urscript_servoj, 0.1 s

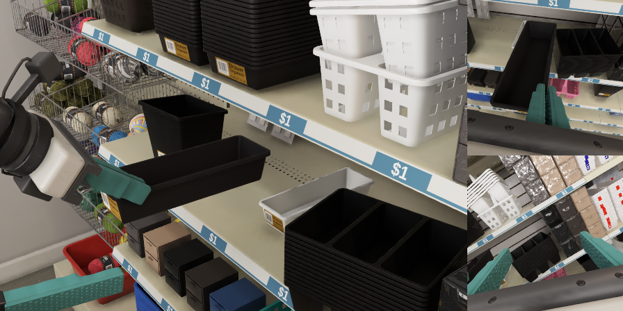R joints 26 -68 -41 134 35 51 119, 179 -382 274, 99 -11 -7, -13 -95 -29, 110. L joints -34 -1 53 104 129 -88 85, 300 -151 270, 77 6 -63, -2 -99 -13, 4. Camera 35 -734 614, 52 74 -43, 81 -59 -3
servoj([0.4528, -1.1832, -0.7144, 2.3305, 0.6158, 0.8887, 2.0711]) # right
rq_move(0) # right
servoj([-0.5861, -0.0135, 0.9263, 1.8143, 2.2580, -1.5386, 1.4793]) # left
rq_move(245) # left

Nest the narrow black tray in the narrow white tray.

servoj([-0.5298, -0.0601, 0.8581, 1.9479, 2.2639, -1.3769, 1.4693]) # left
rq_move(255) # left
